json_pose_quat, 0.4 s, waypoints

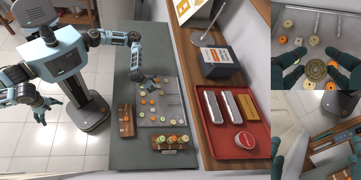R 302 -219 273, 0 0 -100, -39 92 0, 112, tips 19 -66 131, 19 66 131, -19 66 131, -19 -66 131. L 524 395 162, 35 55 -76, 85 -53 0, 28, tips 19 22 130, 19 -22 131, -19 -26 131, -19 26 131. Base. Camera 765 -105 1027, -31 38 -87, 68 73 8
{"right": {"position": [0.302, -0.219, 0.273], "rotation": [0.002, 0.199, -0.980, 0.000], "gripper": 0.112, "thumb": [0.019, -0.066, 0.131], "index": [0.019, 0.066, 0.131], "middle": [-0.019, 0.066, 0.131], "ring": [-0.019, -0.066, 0.131]}, "left": {"position": [0.524, 0.395, 0.162], "rotation": [0.167, -0.822, -0.453, -0.303], "gripper": 0.028, "thumb": [0.019, 0.022, 0.130], "index": [0.019, -0.022, 0.131], "middle": [-0.019, -0.026, 0.131], "ring": [-0.019, 0.026, 0.131]}, "base": [0.000, 0.000, 0.000]}

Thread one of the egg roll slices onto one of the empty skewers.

{"right": {"rotation": [0.001, 0.198, -0.980, -0.003]}, "left": {"position": [0.499, 0.288, 0.191], "rotation": [0.123, -0.879, -0.333, -0.319], "thumb": [0.019, 0.023, 0.131], "index": [0.019, -0.022, 0.130], "middle": [-0.019, -0.021, 0.131], "ring": [-0.019, 0.022, 0.130]}}
